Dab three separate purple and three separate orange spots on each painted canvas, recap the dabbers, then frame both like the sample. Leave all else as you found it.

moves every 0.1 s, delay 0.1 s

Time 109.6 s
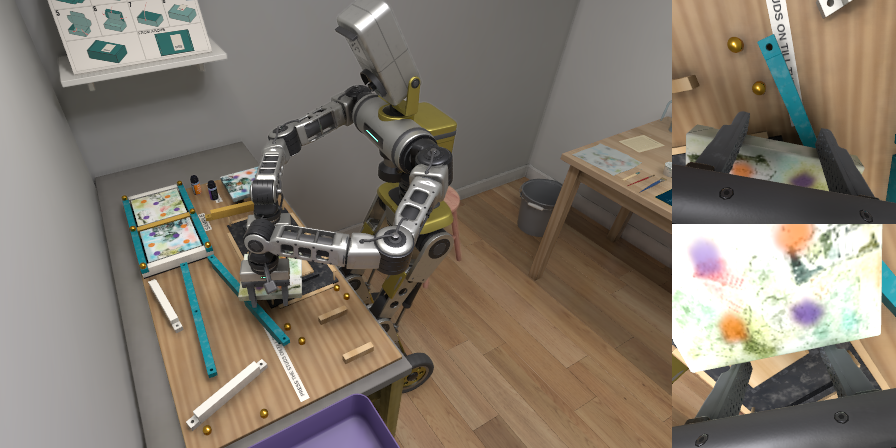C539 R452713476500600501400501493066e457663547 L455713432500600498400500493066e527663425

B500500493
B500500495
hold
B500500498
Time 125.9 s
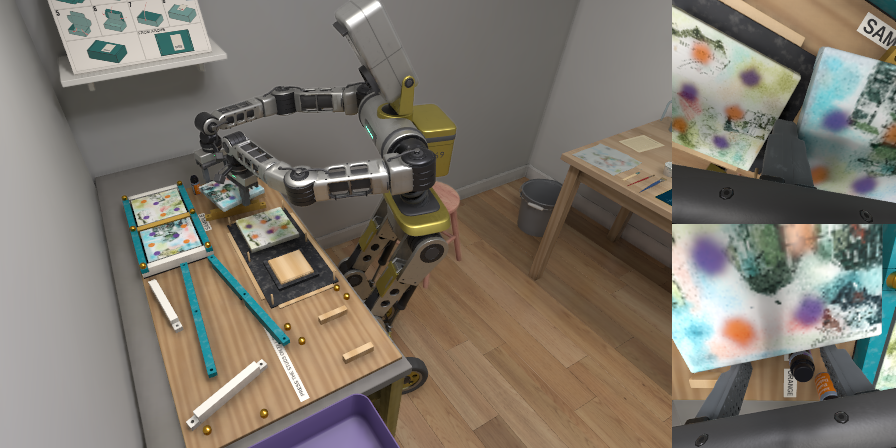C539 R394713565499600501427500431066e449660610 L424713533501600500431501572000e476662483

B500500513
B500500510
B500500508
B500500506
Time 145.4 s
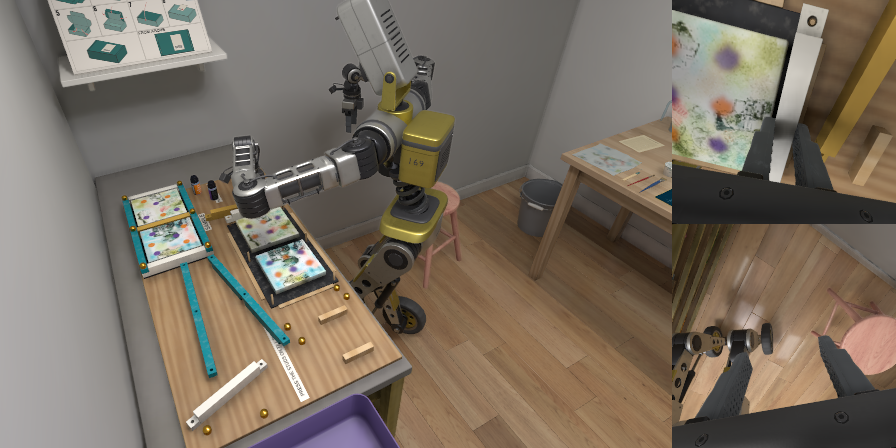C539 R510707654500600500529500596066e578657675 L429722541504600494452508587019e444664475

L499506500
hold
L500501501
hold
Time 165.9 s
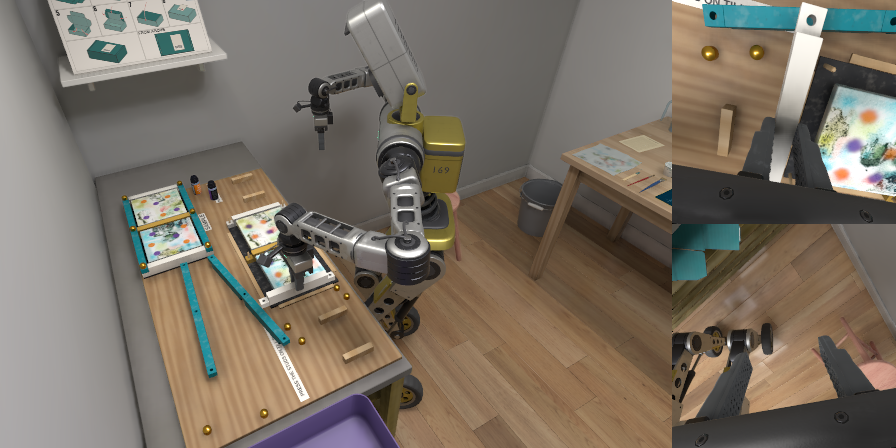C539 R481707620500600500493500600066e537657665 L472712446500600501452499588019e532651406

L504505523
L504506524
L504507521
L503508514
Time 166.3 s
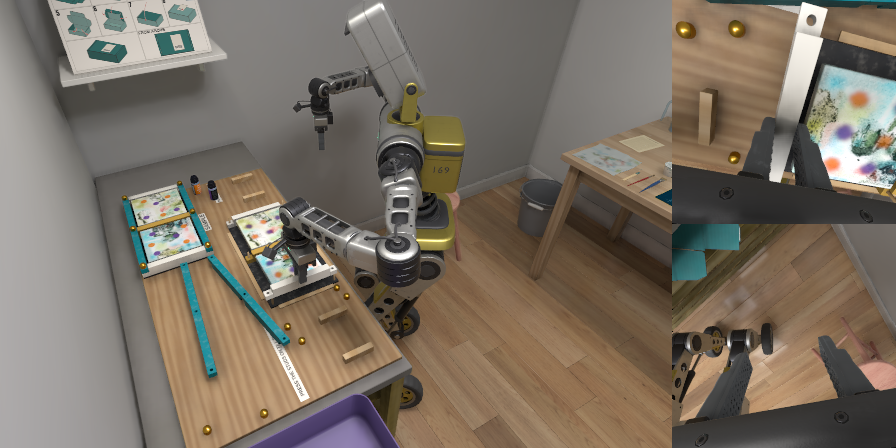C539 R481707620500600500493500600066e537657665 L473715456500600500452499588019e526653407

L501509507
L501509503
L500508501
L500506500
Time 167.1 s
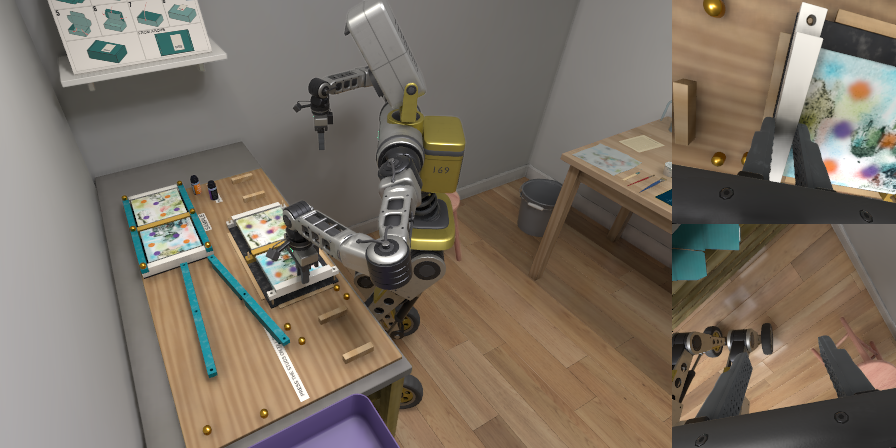C539 R481707620500600500493500600066e537657665 L474720459500600501452499588019e524654407

L500502500
L500505499
L500509499
L501511499
L501510500
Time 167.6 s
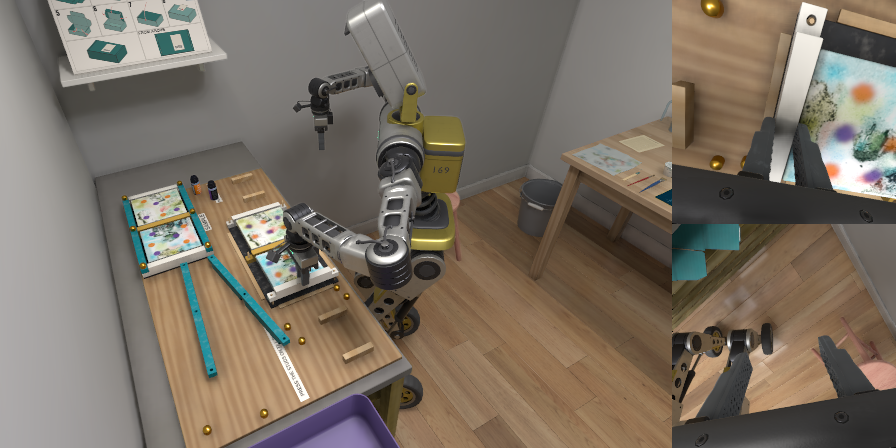C539 R481707620500600500493500600066e537657665 L474723458500600501452499588019e524655407

L500507500
hold
hold
hold
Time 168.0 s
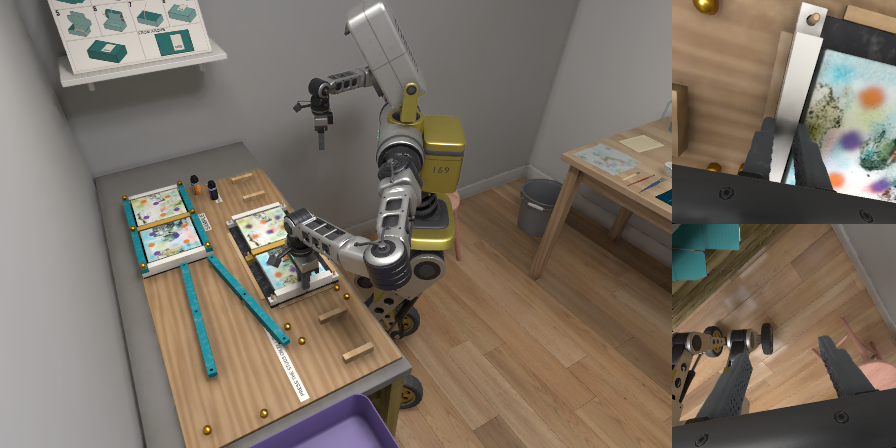C539 R481707620500600500493500600066e537657665 L474725458500600501452499588019e523655407

L500500500500500500510
L500500500500500500508
hold
hold
hold
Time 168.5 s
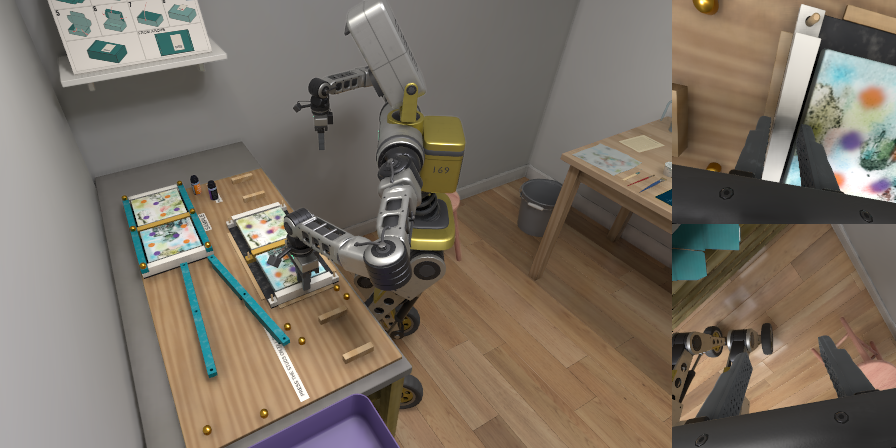C539 R481707620500600500493500600066e537657665 L474725458500600501452499588027e523655407

hold
L499494499500501500500
L496488498500503500500
L485485495500510500500
L472486491500518500513
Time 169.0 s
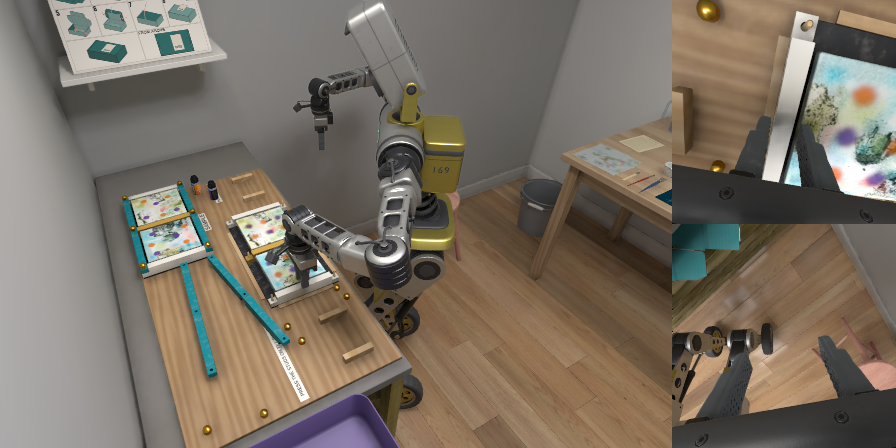C539 R481707620500600500493500600066e537657665 L471721457500600501458499591027e523655407

L459491487500527500500
L450497484500534500500e470507508
L446499483499537500500e467506511
L446499483499538501500
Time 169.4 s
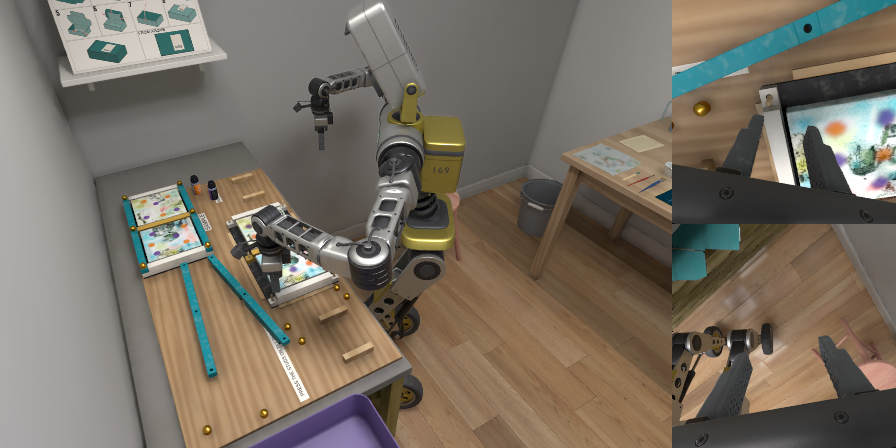C539 R481707620500600500493500600066e537657665 L451719450500600501505499600040e511658411

L446501483500537501500
L445501482500537501500
L445500482499538501500
L446500482499537501500
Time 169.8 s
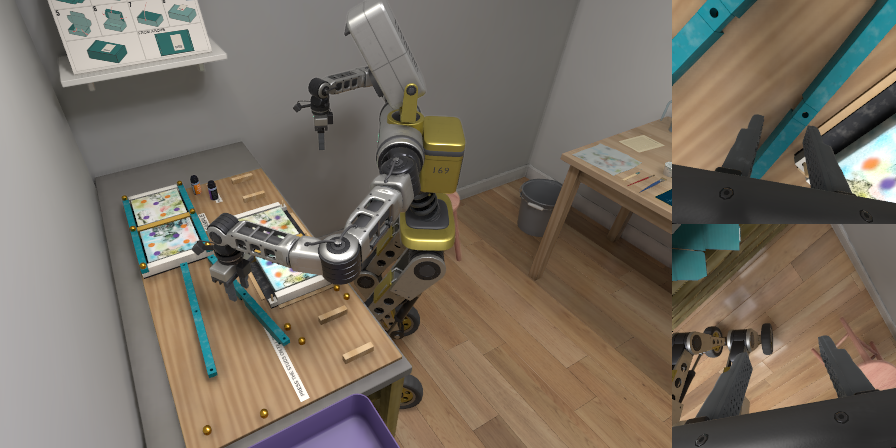C539 R481707620500600500493500600066e537657665 L427719443500600501558499582040e495661419

L449501483499534501500
L454502485499531501500
L466503489499524501500
L478503493499515501500
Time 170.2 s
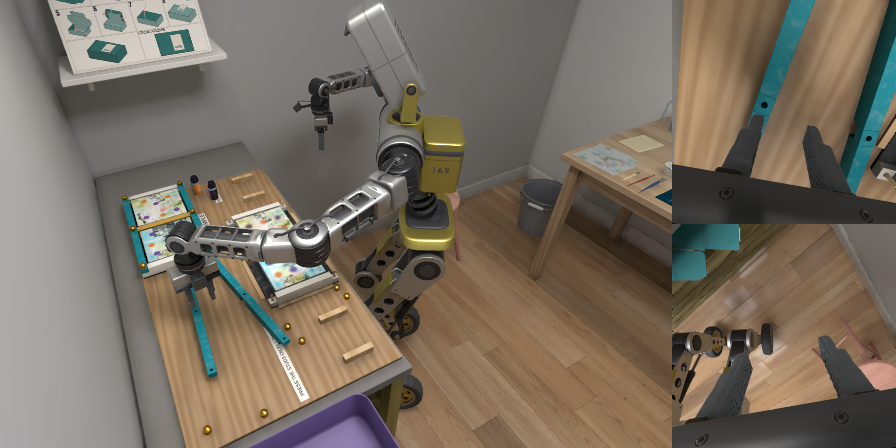C539 R481707620500600500493500600066e537657665 L408719436501600501588499548040e480662433

L489503496499508501500
L496501498
hold
hold
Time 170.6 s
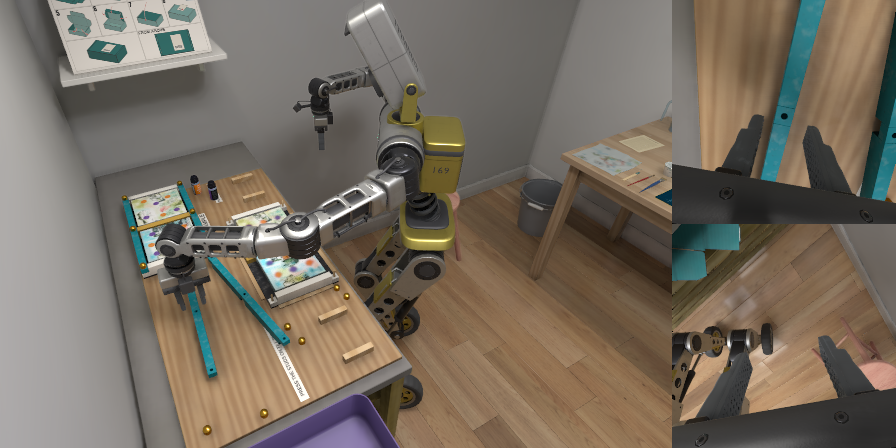C539 R481707620500600500493500600066e537657665 L405720435500600500591500542040e477662436

L500505500
L500511501
L499517502
L499519501500499500500
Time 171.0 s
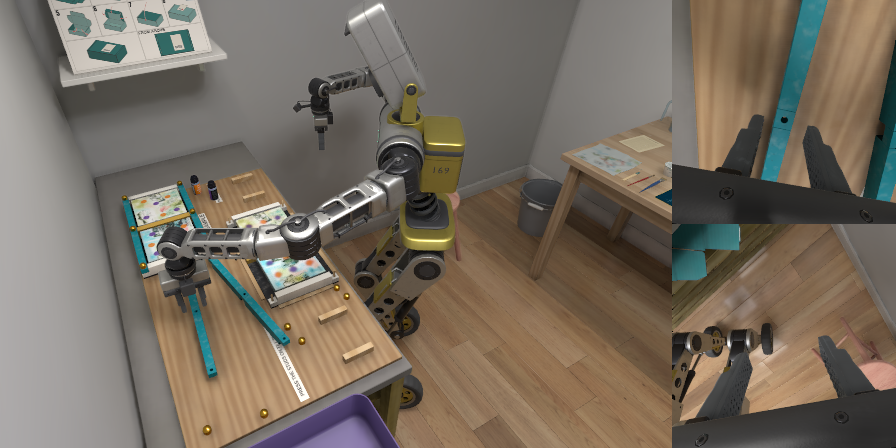C539 R481707620500600500493500600066e537657665 L405723435500600500591500542040e477663437

L500514501
L500509500
L500504500
hold
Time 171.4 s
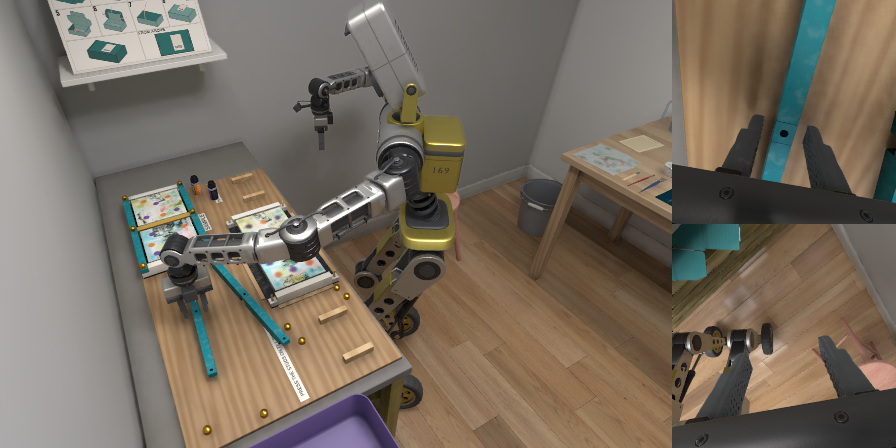C539 R481707620500600500493500600066e537657665 L405729436500600500590500543040e477666438

L500500500500500500460
hold
hold
hold
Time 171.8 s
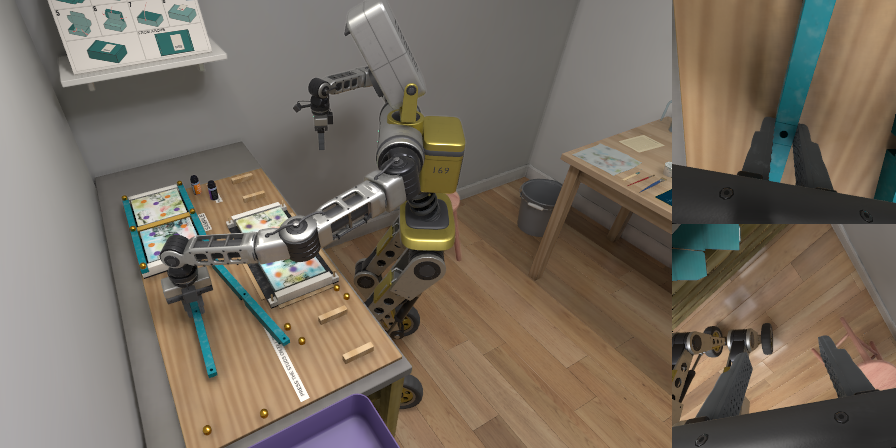C539 R481707620500600500493500600066e537657665 L405729436500600500590500543020e477666438

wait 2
L500494500
L500487500
L500476500
L501467502
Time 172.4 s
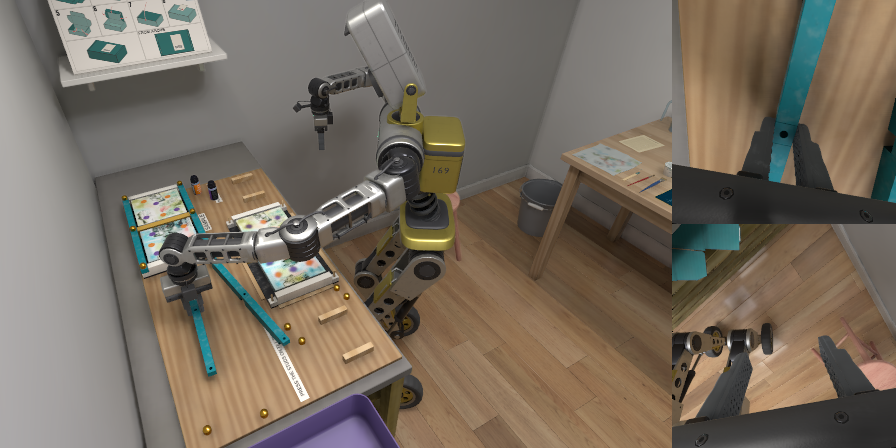C539 R481707620500600500493500600066e537657665 L405725436500600500590500543020e477663437

L505468510
L509475519
L514486531500499500500
L519494540500498500500
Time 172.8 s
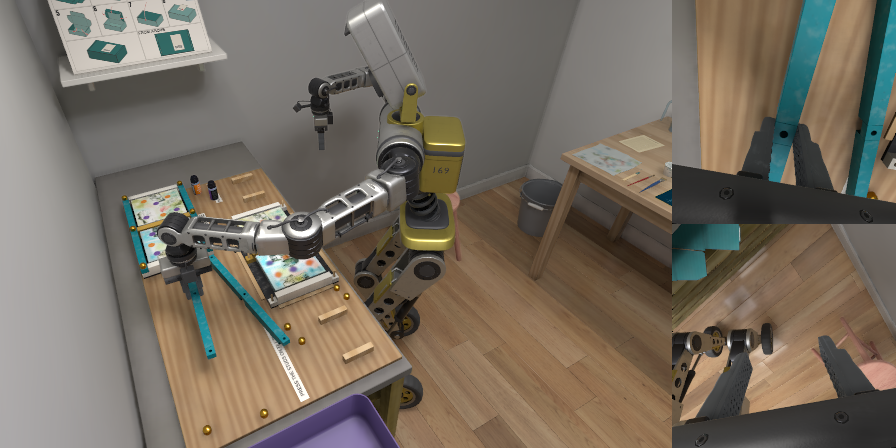C539 R481707620500600500493500600066e537657665 L408713442499600500590501543020e480660432

L522499545500498499500
L522500546501498499500
L523500547501498499500
L522500546500498500500e497499503
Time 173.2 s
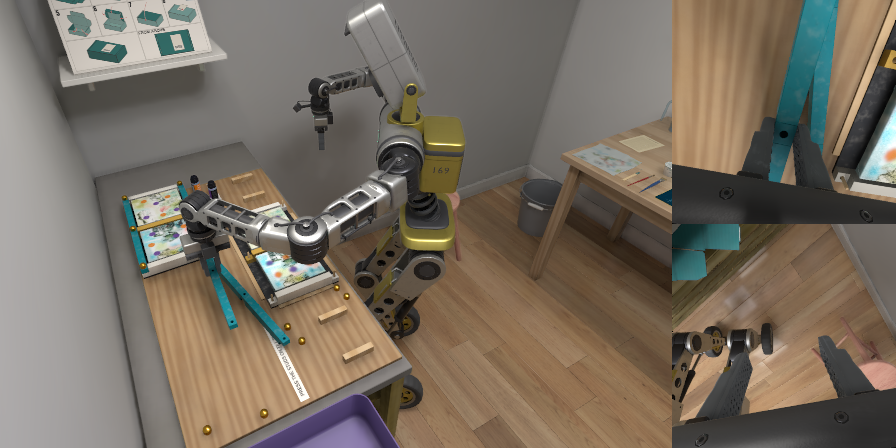C539 R481707620500600500493500600066e537657665 L417712461500600500589500546020e482661431

L520503542500498500500
L516505535
L511507522
L505507511
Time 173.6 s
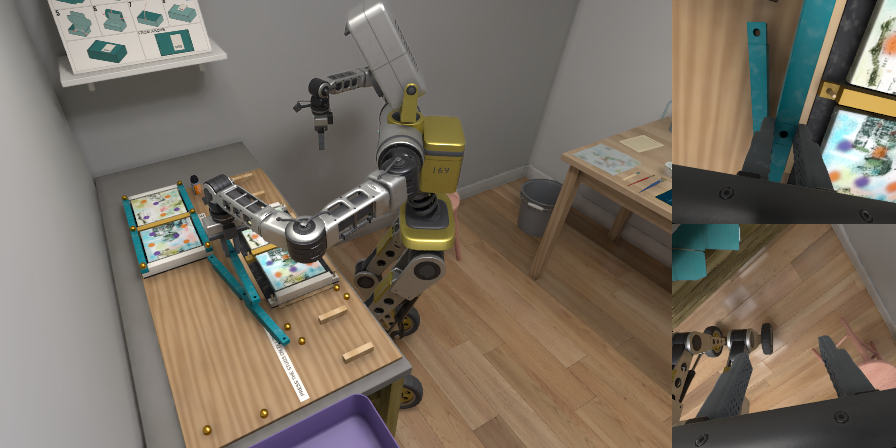C539 R481707620500600500493500600066e537657665 L425713479500600499588500548020e480662433

L502504504
hold
L500500500
hold
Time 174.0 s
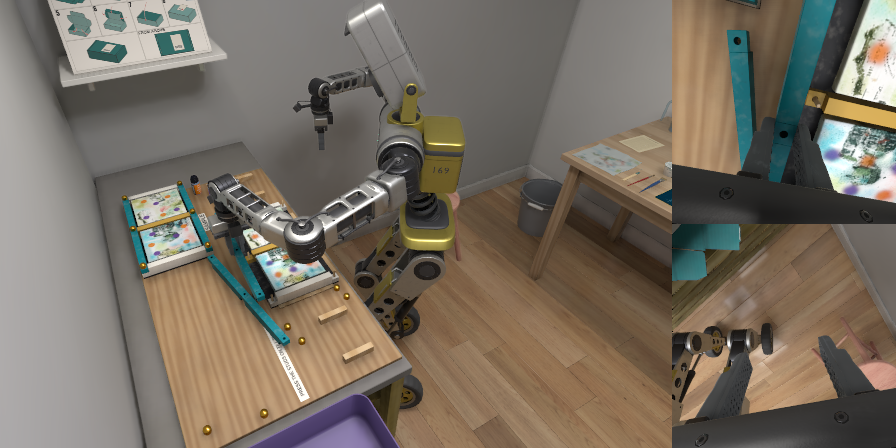C539 R481707620500600500493500600066e537657665 L426715480500600500588500548020e480662433

L500500500
L502501503
L505502508
L508505514500499500500
L510507518
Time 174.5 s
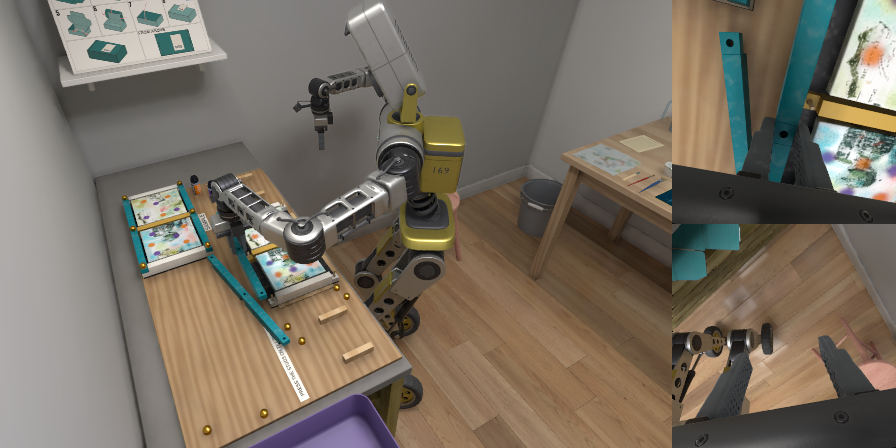C539 R481707620500600500493500600066e537657665 L428716484500600500587500549020e480663434

L509509516
L506509510
L504508505
L502506502
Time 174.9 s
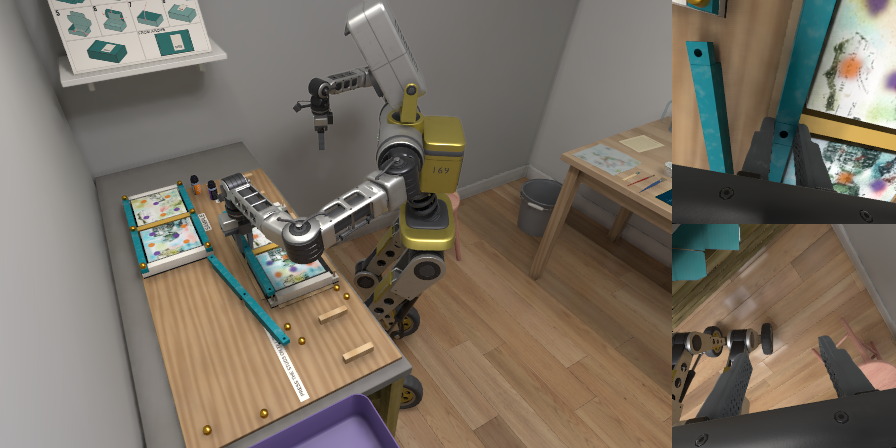C539 R481707620500600500493500600066e537657665 L431720488500600500587500549020e479665435

L501505500
L501505500
L500505499
L500504499
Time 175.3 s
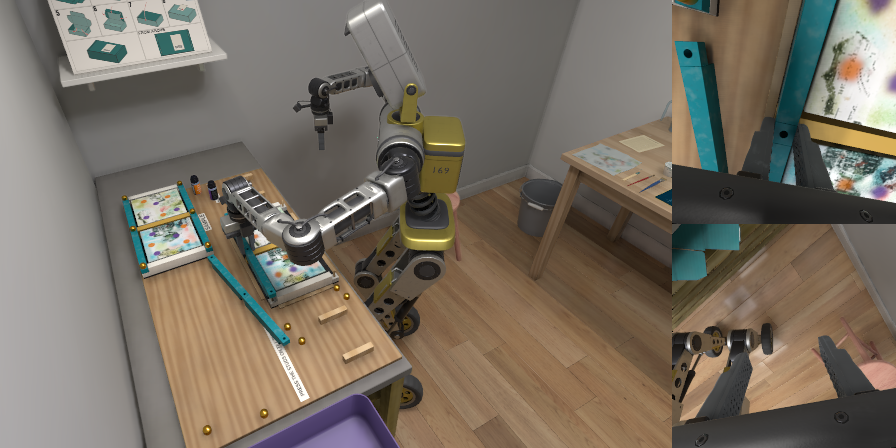C539 R481707620500600500493500600066e537657665 L431723489500600500587500549020e479666435

L500503499
L500503499
L500504500
L499504501
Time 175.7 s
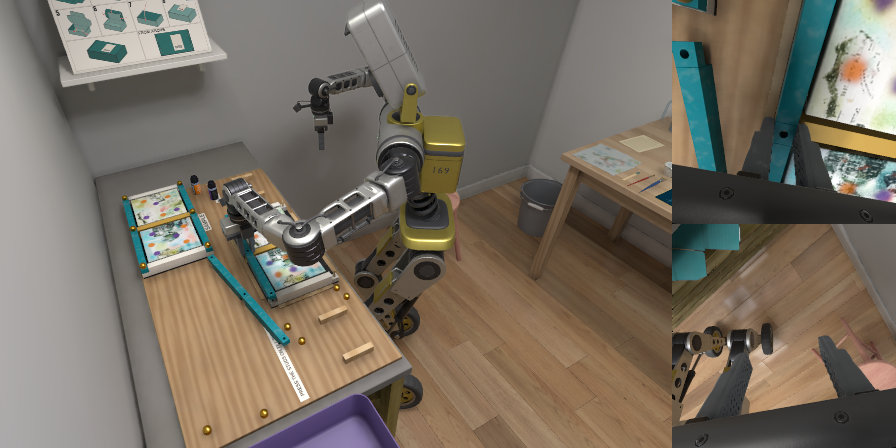C539 R481707620500600500493500600066e537657665 L431724489500600500587500549020e479666435

hold
L499501501
hold
hold
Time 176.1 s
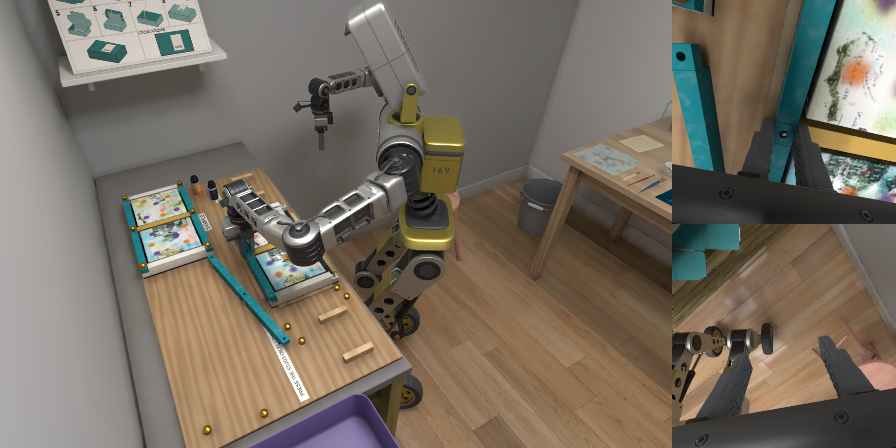C539 R481707620500600500493500600066e537657665 L431725489500600500587500548020e479667436

L500500500
hold
L500500500500500500510
L500500500500500500507
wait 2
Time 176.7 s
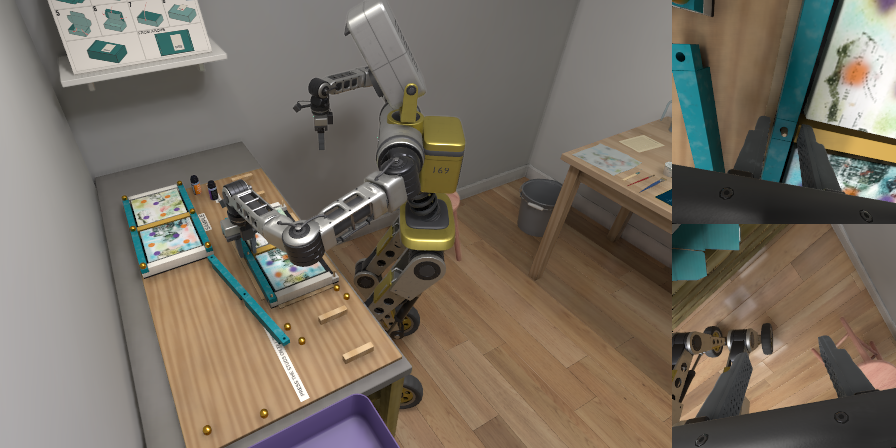C539 R481707620500600500493500600066e537657665 L430725489500600500587500548027e479667436

hold
hold
L500495499
L500490497500499500500
L501486489500498500500
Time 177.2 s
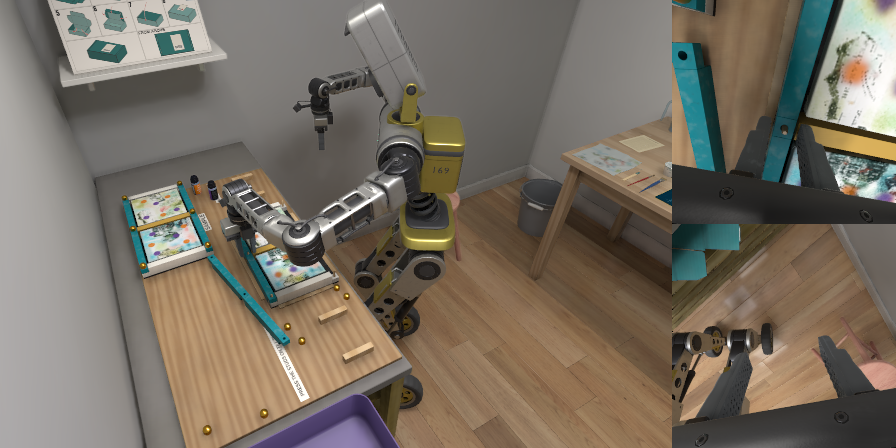C539 R481707620500600500493500600066e537657665 L431723488500600500587500549027e479666435

L502486479500497500513
L503490466500495500500
L504496456500493500500
L505499452500493500500
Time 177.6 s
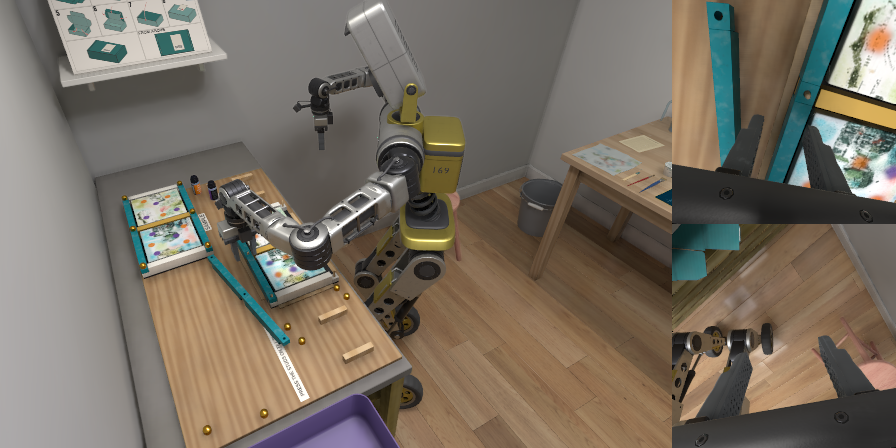C539 R481707620500600500493500600066e537657665 L432719474500600500583500555040e486663427

L505500451500493500500
L504501454500493500500
L503502460500494500500
L502503472500496500500
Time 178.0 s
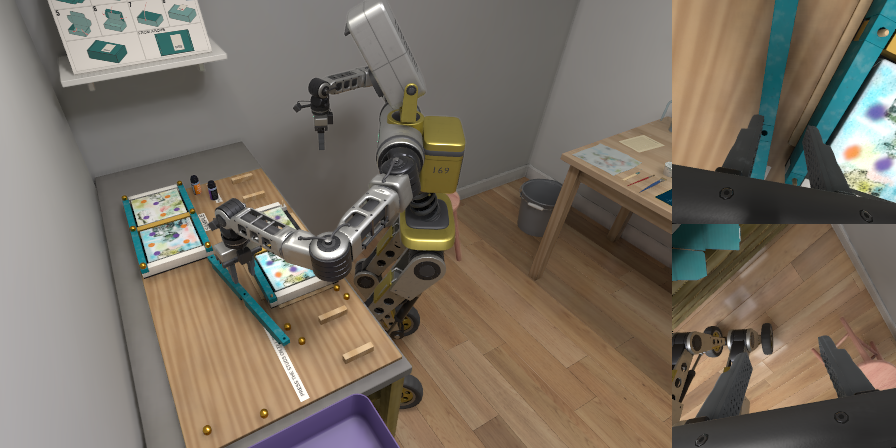C539 R481707620500600500493500600066e537657665 L434719455500600500577500564040e497662418

L502503483
L501502493500499499500
hold
hold
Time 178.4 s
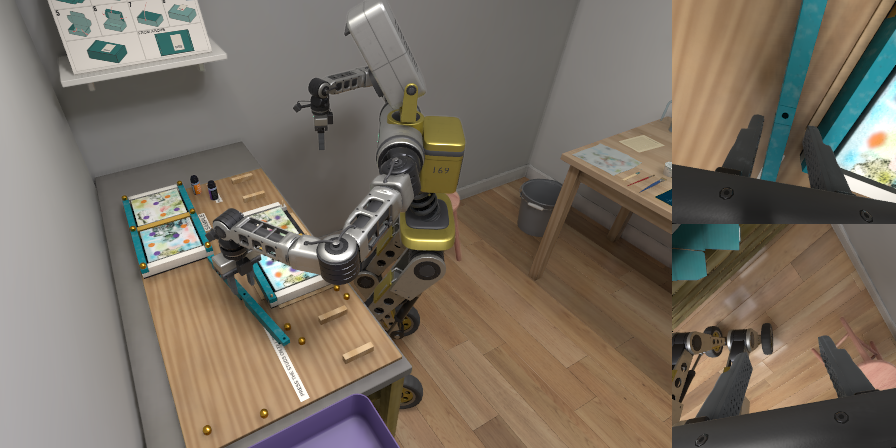C539 R481707620500600500493500600066e537657665 L434720450500600500576499565040e498662417

hold
L500505501
L499510501500500501500
L499515501
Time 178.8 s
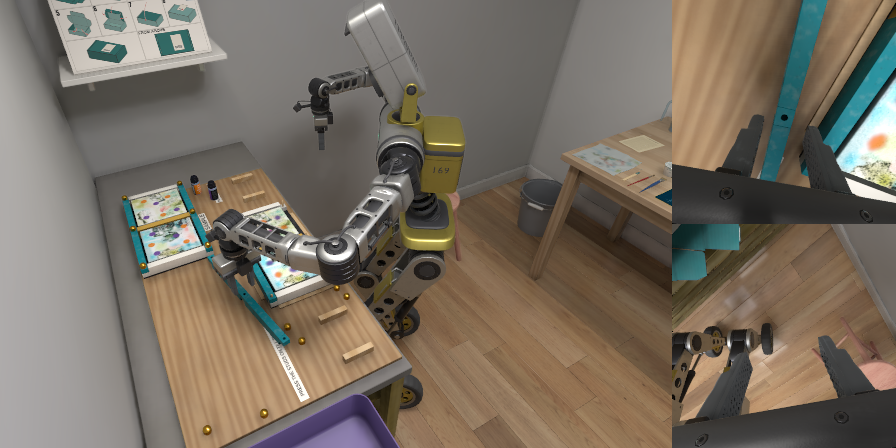C539 R481707620500600500493500600066e537657665 L434722450500600500576500565040e498662417

L500518501
L500515501
L500509500
L500504500499501500500
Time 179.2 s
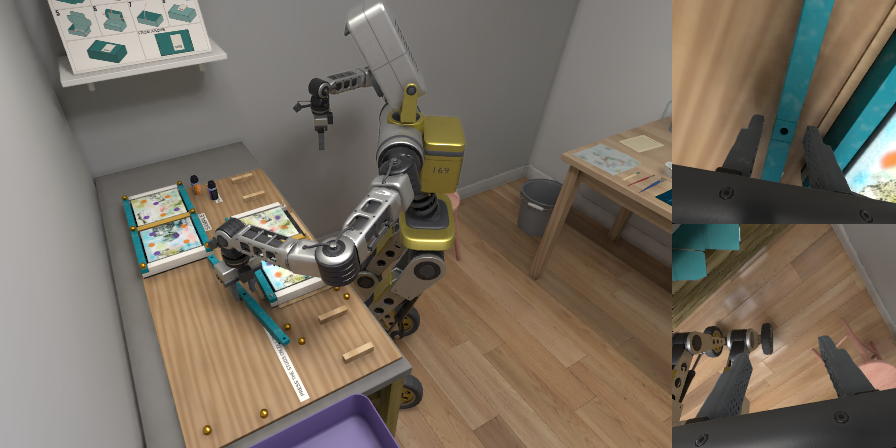C539 R481707620500600500493500600066e537657665 L434728451500600500576500565040e498664418

hold
hold
L500500501500500500460
hold
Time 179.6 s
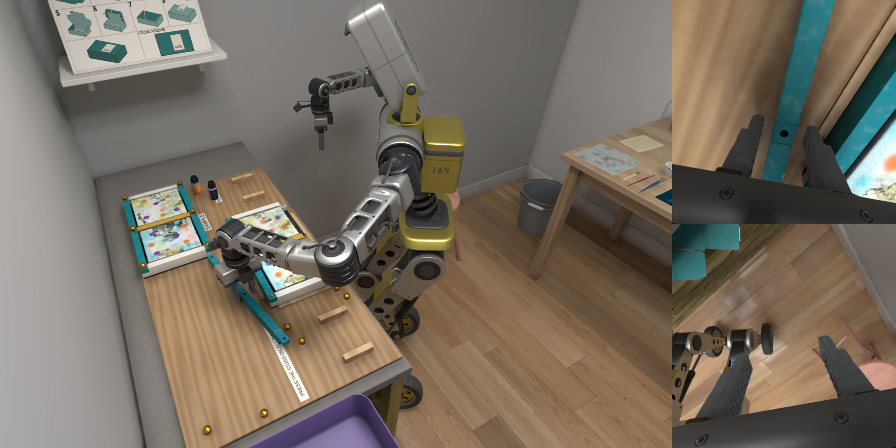C539 R481707620500600500493500600066e537657665 L434729451500600499576501565020e498664418

hold
L500500500
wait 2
L500493500
L500485500
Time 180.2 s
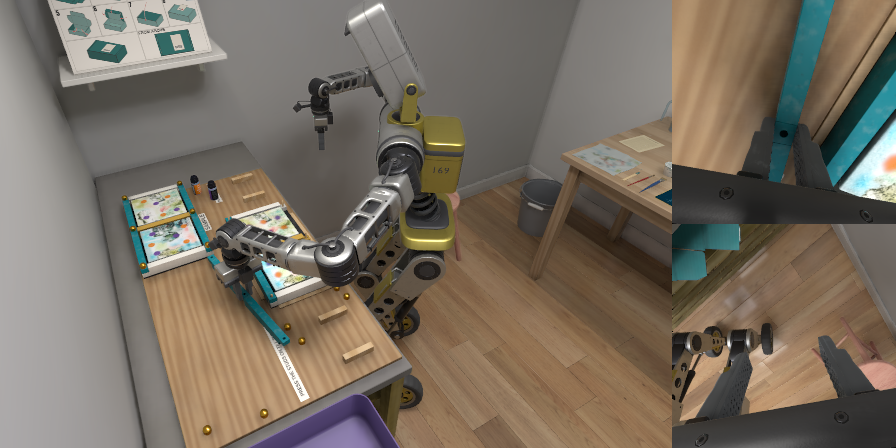C539 R481707620500600500493500600066e537657665 L434728451500600499576500565020e498664418

L501474502e501490498
L504467506e502486497
L511471517500502500500e503491497
L519482528500503500500
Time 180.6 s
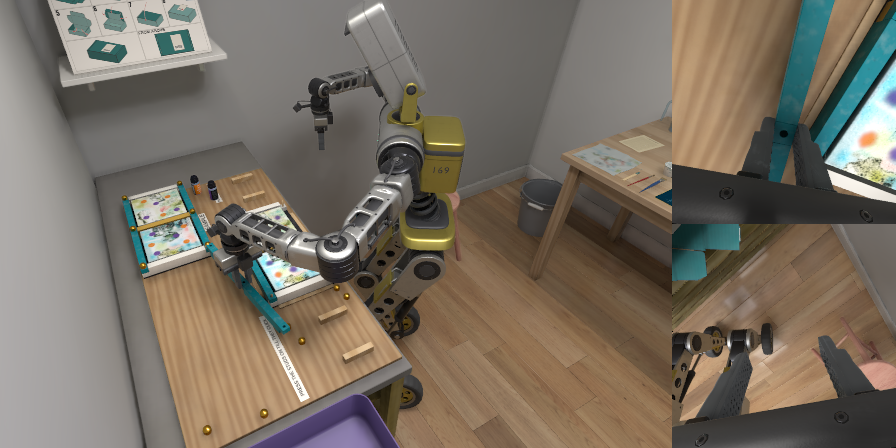C539 R481707620500600500493500600066e537657665 L437716454499600500577501564020e498660417

L525492539500504500500
L528497545500505500500
L530500547500506500500
L530500548500506499500
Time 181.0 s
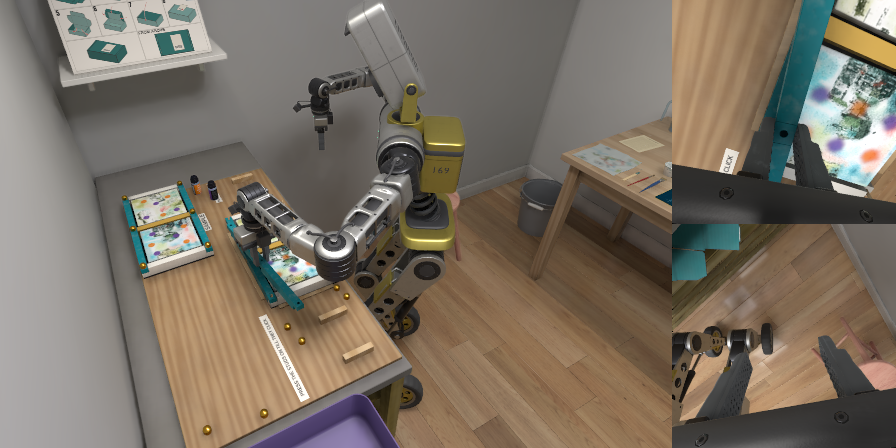C539 R481707620500600500493500600066e537657665 L448713473499600499581502558020e496661419

L531500548500505499500
L530500547501505500500
L529501545501506500500e477505522
L526502541500505499500e476502523
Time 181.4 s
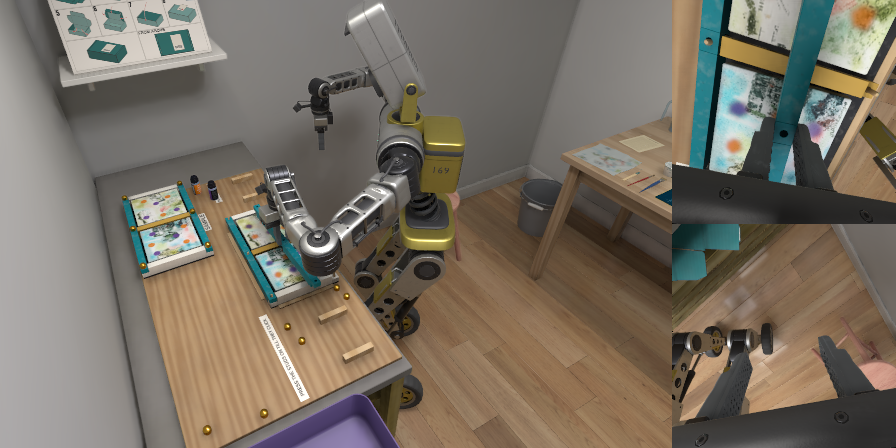C539 R481707620500600500493500600066e537657665 L460713492499600499585501552020e489663424

L519502529500503499500e482503520
L511502517500502500500
L505502507
hold
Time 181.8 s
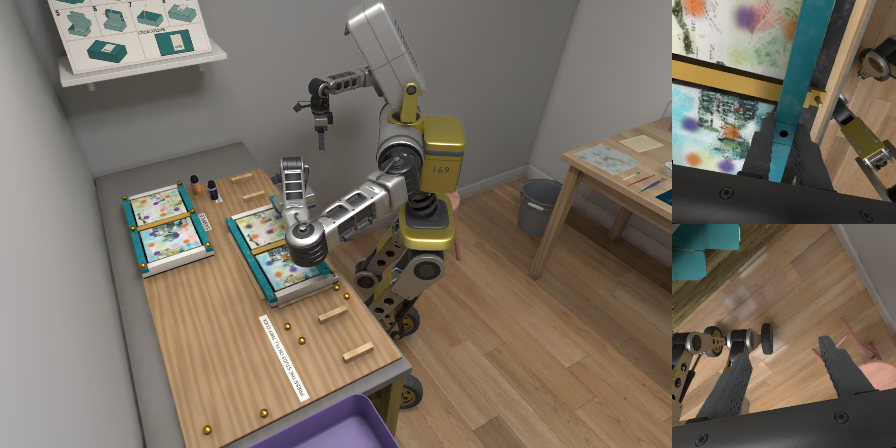C539 R481707620500600500493500600066e537657665 L467715503499600499588501548020e481664433

hold
hold
L502501504
L505503508
L510505514
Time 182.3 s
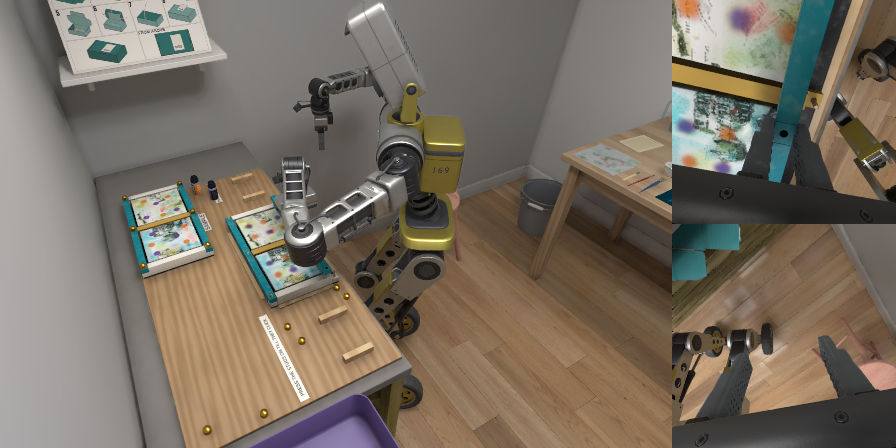C539 R481707620500600500493500600066e537657665 L468715504499600499588501548020e480665433

L513507518
L511509516501501500500
L507510511
L503508505
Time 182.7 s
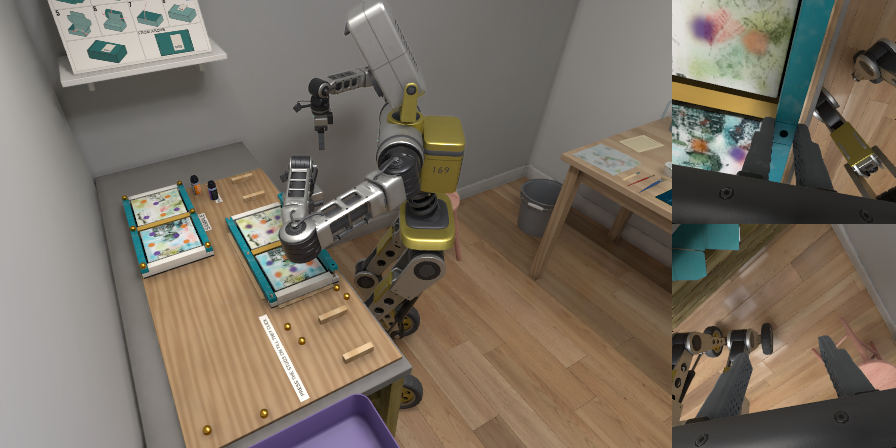C539 R481707620500600500493500600066e537657665 L473719511499600500588501547020e477668439

L500507501
L499506499
L499505499
L500504499
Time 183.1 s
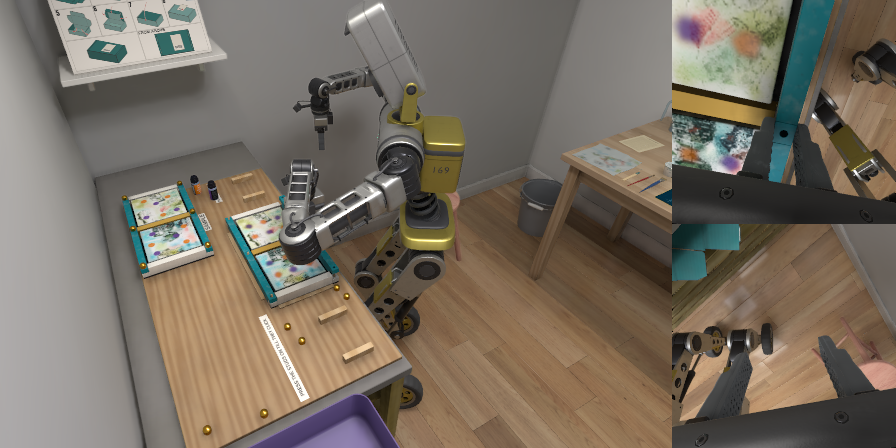C539 R481707620500600500493500600066e537657665 L472722511499600500588501547020e477670439

L500503499
L501503500
L501504500500500500500
L500504501
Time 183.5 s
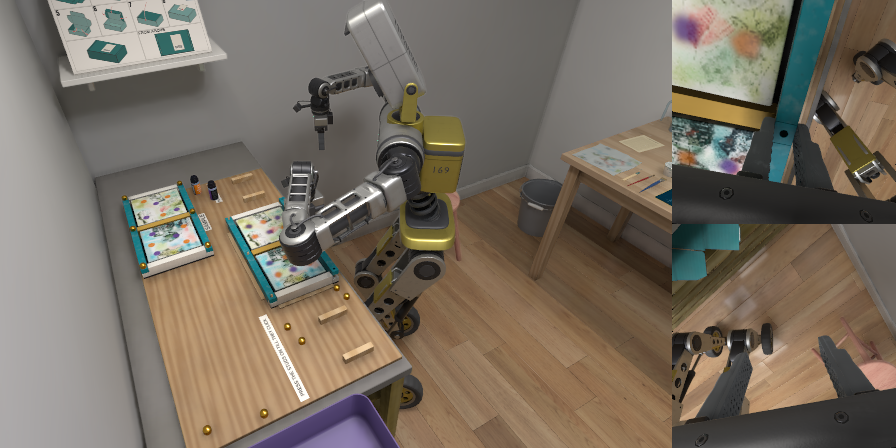C539 R481707620500600500493500600066e537657665 L472724511499600500588501548020e477670439

L499503501
L499503501
L500502501
hold
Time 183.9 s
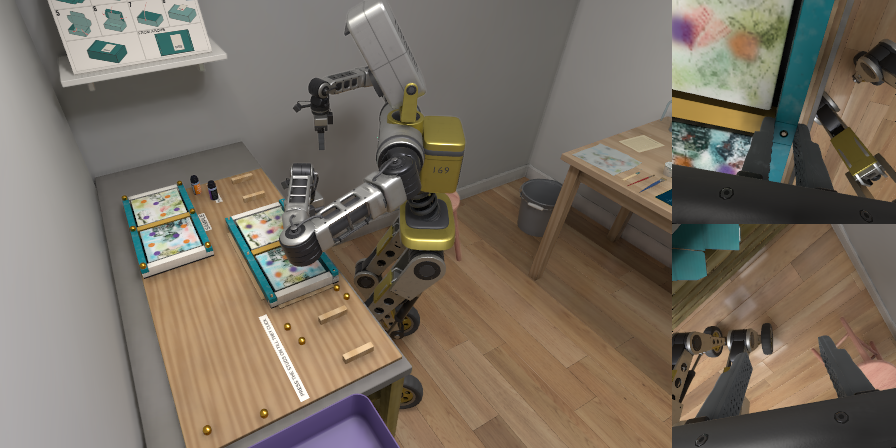C539 R481707620500600500493500600066e537657665 L472725512499600500588501548020e477671440

L500500500
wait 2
L500500500500500500510
L500500500500500500507
hold
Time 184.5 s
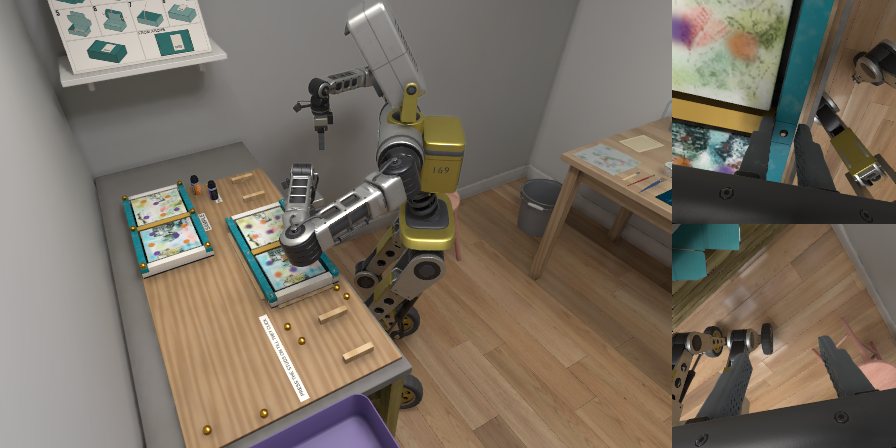C539 R481707620500600500493500600066e537657665 L472725512499600500588501548028e477671440

hold
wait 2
L500495499
L500489497
L500486488500499500500
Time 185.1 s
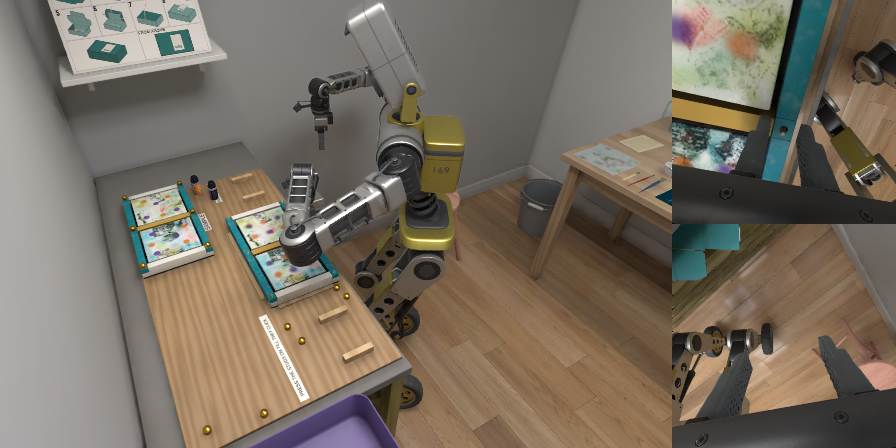C539 R481707620500600500493500600066e537657665 L472724511499600500588501548027e477670439

L501486476500498500509
L501490462500496500500
L501496453500496499500
L501500449500496499500
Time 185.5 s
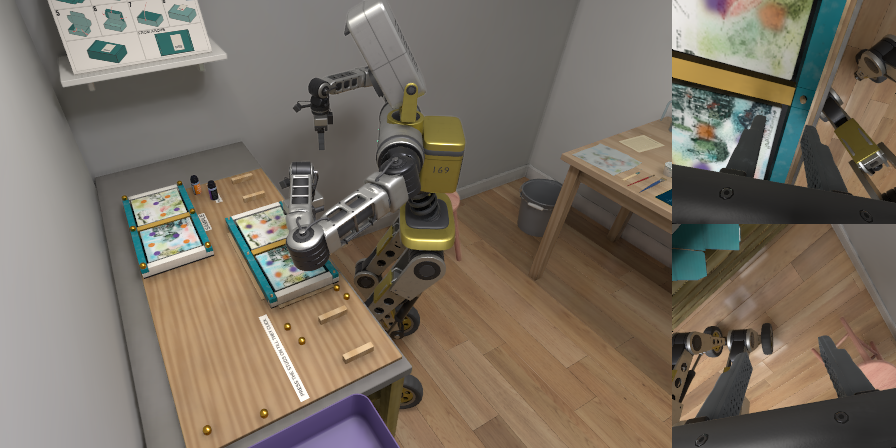C539 R481707620500600500493500600066e537657665 L473719499499600500586501551036e488666425

L501500448500495500500
L501500448500495500500
L501500448500496500500
L501500447500495500500
